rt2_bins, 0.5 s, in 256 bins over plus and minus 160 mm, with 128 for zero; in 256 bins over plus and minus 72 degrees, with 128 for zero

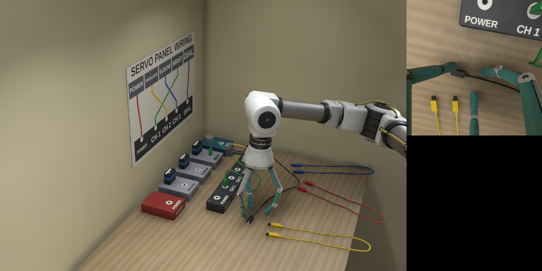R 533 -401 782, 2 4 -100, -52 -85 -4, 47, tips 0 -38 200, 14 8 200, -31 18 200. Base. Camera 435 725 1587, 19 -87 -46, -98 -22 1

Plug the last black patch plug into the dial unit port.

0 128 128 128 128 128 128 202 128 128 128 128 128 128 141 120 128 128 128 128
